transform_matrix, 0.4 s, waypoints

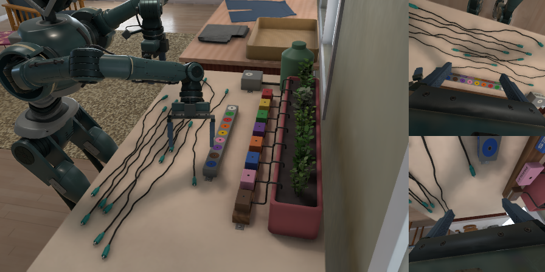R 579 -254 150, 10 -54 -83, 98 18 0, 110. L 414 -49 276, 0 0 -100, 0 100 0, 110. Base. Camera 846 -1152 780, -21 81 -54, 97 23 -3
right matrix: -0.148 0.984 0.104 0.579 0.821 0.181 -0.541 -0.254 -0.551 0.005 -0.835 0.150; gripper: 0.110
left matrix: -1.000 -0.001 0.001 0.414 -0.001 1.000 -0.001 -0.049 -0.001 -0.001 -1.000 0.276; gripper: 0.110
base: 0.000 0.000 0.000

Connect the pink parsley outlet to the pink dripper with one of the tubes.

right matrix: -0.145 0.983 0.108 0.579 0.822 0.181 -0.540 -0.254 -0.551 0.011 -0.834 0.101; gripper: 0.056
left matrix: -0.984 -0.173 0.047 0.432 -0.170 0.984 0.054 0.000 -0.055 0.045 -0.997 0.255; gripper: 0.070
